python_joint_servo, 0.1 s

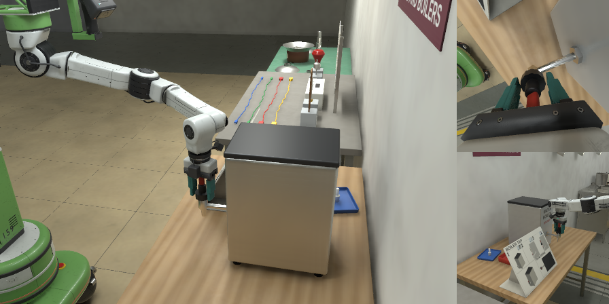R joints -15 75 90 48 -80 -80 72, 939 -143 187, 0 0 -100, 96 -26 0, 54. Torso joints 548. Base. Camera 1297 -1212 888, -22 87 -44, 97 23 -3
arm.servo_j([-0.269, 1.317, 1.579, 0.838, -1.389, -1.397, 1.252])
arm.gripper.move(0.054)
torso.move(0.548)
base.move(0.000, 0.000, 0.000)

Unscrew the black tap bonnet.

arm.servo_j([-0.270, 1.317, 1.578, 0.840, -1.388, -1.397, 1.262])
arm.gripper.move(0.014)
